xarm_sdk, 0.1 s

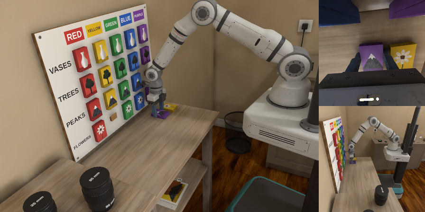R 618 212 777, 0 0 -100, 17 -99 0, 56. Camera -200 1028 1436, 62 -63 -47, -74 -66 -9
arm.set_servo_cartesian([617.6, 211.6, 776.7, -180.0, 0.1, 9.9])
arm.set_gripper_position(430)

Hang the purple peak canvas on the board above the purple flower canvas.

arm.set_servo_cartesian([617.3, 211.7, 783.7, -180.0, -1.7, 9.9])
arm.set_gripper_position(421)
